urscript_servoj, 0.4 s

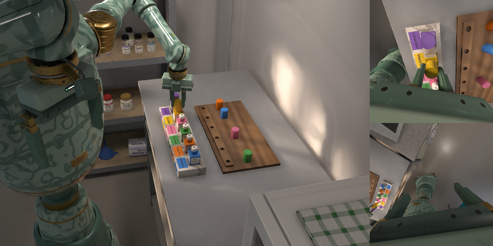R joints 137 39 -103 95 -101 128 -170, 408 -202 500, 0 0 -100, 0 -100 0, 110. L joints 76 117 -111 130 90 -66 149, 160 486 108, 0 -1 -100, 92 40 0, 30. Torso joints 434. Base. Camera 822 -502 879, -44 68 -59, 84 54 0
servoj([2.3933, 0.6884, -1.8002, 1.6614, -1.7660, 2.2416, -2.9729]) # right
rq_move(0) # right
servoj([1.3228, 2.0440, -1.9405, 2.2689, 1.5643, -1.1597, 2.5936]) # left
rq_move(187) # left
set_torso([0.434])
set_base([0.000, 0.000, 0.0000])

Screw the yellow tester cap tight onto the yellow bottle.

servoj([1.3315, 2.0341, -1.9618, 2.2613, 1.5463, -1.1517, 2.2894]) # left
rq_move(200) # left
set_base([0.000, 0.000, -0.0001])
